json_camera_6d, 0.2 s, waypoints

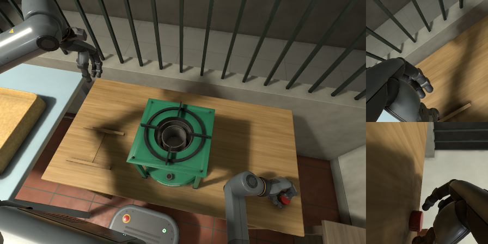R 394 293 724, 57 78 26, 77 -61 17, 31, tips 17 14 124, 26 79 125, 6 44 75, -13 40 67. L -310 -158 649, -3 82 58, -16 57 -81, 29, tips 17 -24 124, 26 -69 125, 6 -69 125, -13 -40 66. Base. Camera 1520, 1 -49 -87
{"right": {"position": [0.394, 0.293, 0.724], "rotation": [-0.293, -0.108, 0.950, 0.771, -0.614, 0.168], "gripper": 0.031, "thumb": [0.017, 0.014, 0.124], "index": [0.026, 0.079, 0.125], "middle": [0.006, 0.044, 0.075], "ring": [-0.013, 0.040, 0.067]}, "left": {"position": [-0.310, -0.158, 0.649], "rotation": [0.987, 0.112, -0.111, -0.156, 0.568, -0.808], "gripper": 0.029, "thumb": [0.017, -0.024, 0.124], "index": [0.026, -0.069, 0.125], "middle": [0.006, -0.069, 0.125], "ring": [-0.013, -0.040, 0.066]}, "base": [0.000, 0.000, 0.000]}

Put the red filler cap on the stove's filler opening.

{"right": {"position": [0.394, 0.298, 0.733], "rotation": [-0.305, -0.111, 0.946, 0.767, -0.618, 0.175], "gripper": 0.027, "thumb": [0.017, 0.016, 0.124], "index": [0.026, 0.077, 0.125], "middle": [0.006, 0.044, 0.075], "ring": [-0.013, 0.041, 0.067]}, "left": {"position": [-0.310, -0.158, 0.649], "rotation": [0.987, 0.112, -0.112, -0.156, 0.568, -0.808], "gripper": 0.029, "thumb": [0.017, -0.024, 0.124], "index": [0.026, -0.069, 0.125], "middle": [0.006, -0.070, 0.125], "ring": [-0.013, -0.040, 0.066]}, "base": [0.000, 0.000, 0.000]}
